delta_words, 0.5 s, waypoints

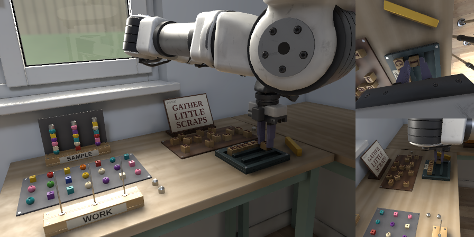R 252 300 736, 0 100 0, 44 0 -90, 25. Base. Camera 336, -2 27 96, 100 6 0

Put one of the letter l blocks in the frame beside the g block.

R right 3 down 10 away 2 tipaway 0 close 11 B500500500
